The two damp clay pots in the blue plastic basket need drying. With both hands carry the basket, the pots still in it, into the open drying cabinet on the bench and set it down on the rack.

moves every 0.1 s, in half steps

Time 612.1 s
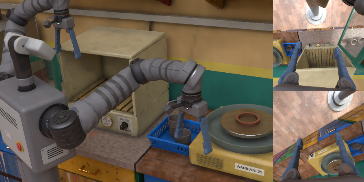C526 R533700556500600500438500578124e492658625 L413657684500600500426500567124e351624730

R500500500500500500460 L500500500500500500460
R512504505499500496460 L506508500501500499460
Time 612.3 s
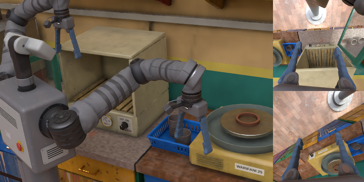C526 R533700556500600500438500578124e492658625 L413657684500600500426500567124e351624730

R532510515497502487460 L516520500504498499460
R558518526493502477460 L531536499507496499500
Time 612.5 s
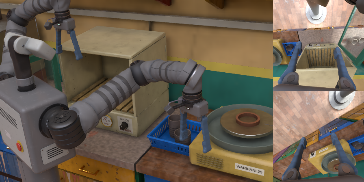C526 R536700557504600499438504578084e492660625 L415659684501600501426500567117e352624730

R579524535491502468460 L543550500509496498500
R595532541488500462460 L551560500510494496460
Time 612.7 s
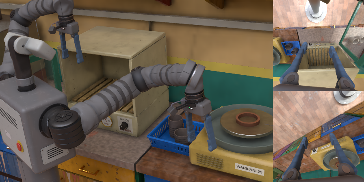C526 R541702560511599496439510579084e492667628 L418663684501600503425498566084e355624731

R602536546486498457460 L555566499512494495460
R601540547484494455460 L558570499512494495460
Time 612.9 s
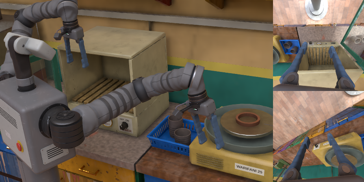C526 R553706564526596491441524577055e492679629 L424670684502600508423496564079e360626731

R593542548484490455460 L560572498513494497460
R583544549486486457500 L559572501513494497474
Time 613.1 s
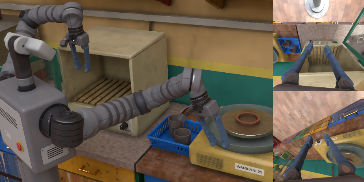C526 R561709569539591487443535574042e490693629 L429676683503599512422494562044e365627731

R576544550486482457500e468658475 L561572499512494495500
R566544551488476460500e464644468 L558570499512494495500
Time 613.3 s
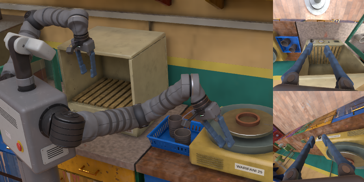C526 R567713573551585485444545569028e488708627 L434683684503599516421493561044e371628731

R558542550489470464500 L558570499513492494500
R548540545493464468500 L558568499513492494500
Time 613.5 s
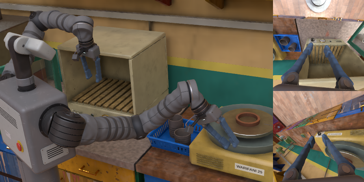C526 R572717577560579488443553562028e485719625 L439689683504598520419492558042e377630730

R543538542493460471500 L557566498512494495500
R535534536496458474500 L554564500512494495500
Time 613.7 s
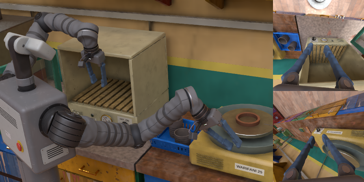C526 R576721581567574494440559554028e482727621 L444695683505597523418490556042e382631729

R529530533496456477500 L552564499512494495500
R517526531497456479500 L554564500512494495500
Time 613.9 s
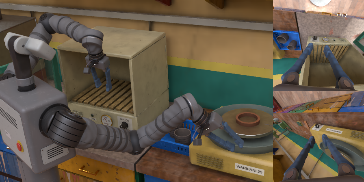C526 R578723584572569502438564545028e480733618 L449700683505596527417489554042e388633728

R504526531498456480500 L552564499512496495500
R486524536498456483500 L554564500512496495500
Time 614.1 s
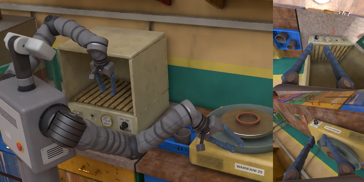C526 R578725587575565511436568536028e478737616 L454706683506595531416488553042e393635726

R471522539498454486500 L552564499512494495500
R453518547495454488500 L555562499512494495500
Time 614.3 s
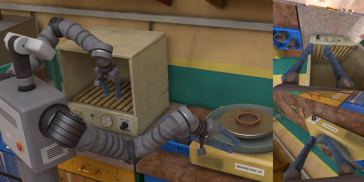C526 R575727590576562521435571527028e476741614 L458712683506594534415488551042e398637724

R439516554495454491500e466548471 L552562499511494498500
R430510562495452491500e465548467 L552560499510494496500
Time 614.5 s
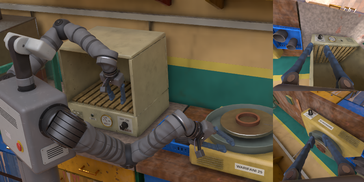C526 R570728595574560530434573516028e472745612 L463717683506593537414486549042e404639721

R425506569495452494500e468546461 L550562499512494495500
R422502577493452495500e473542460 L551562500512494495500
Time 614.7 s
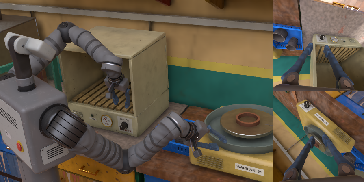C526 R563729601571559539434575505028e469749609 L468722683506591541413486546042e409642718

R420498584492452497500e479538455 L552562499512496495500
R421498591489452499500e485536452 L554562500512496495500
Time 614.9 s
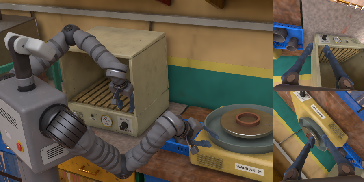C526 R558729607567559545435576497028e467752606 L471727683506590543412485545042e414644715

R420500597487454501500e490532450 L552562499512496495500
R422508601484454503500 L552564499512494495500
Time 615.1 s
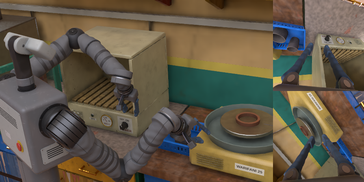C526 R549729617558562553437575482028e465755602 L477733683507588547411484542042e419648712

R424518604483456505500 L552564499512494495500
R428530603481456506500 L552564499512494495500
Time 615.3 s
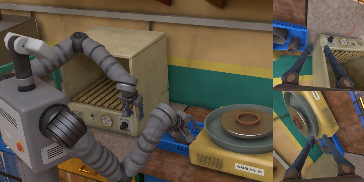C526 R543730626551565556440573469028e465757598 L482739683507586551410484540042e423652708

R436542602478458506500 L552562499512496495500
R444556597474460507500 L552560499512496495500
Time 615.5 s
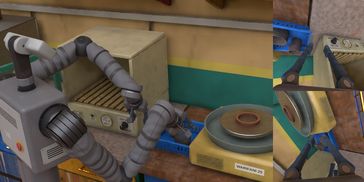C526 R537734635542570558443570457028e464759596 L486745683507584554409483538042e427655704

R456570589470462508500 L551560497510496496500e540556454
R470584575470466508500 L548556497510496496500
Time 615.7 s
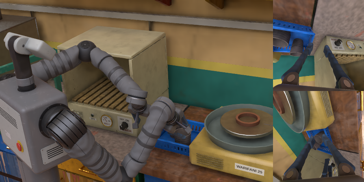C526 R533740643534576555447564444028e464759595 L491750683506582557408483536042e431660699

R482592558471470507500e491504502 L544552498510496496500
R492586542476478506500e487504506 L537542499507496496500
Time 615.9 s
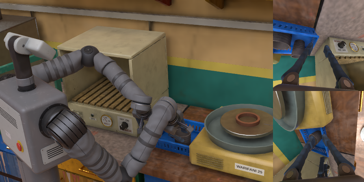C526 R532749648528582551451557434028e464759595 L495754683506580559408482534042e434665695

R498574525480484504500 L527532500506498498500
R502550514487490503500 L516520500
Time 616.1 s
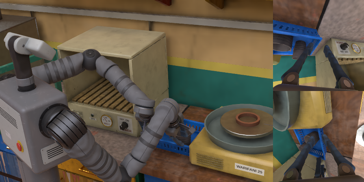C526 R532755650525585547454553429028e463759595 L497757683506579560407482532042e436668692

L507510499501500499500
hold
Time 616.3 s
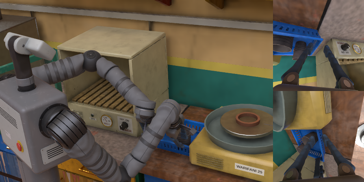C526 R532757651523586546454551427028e463759596 L497758683506579561407482532042e436669692

hold
hold
R508520509 L502518514
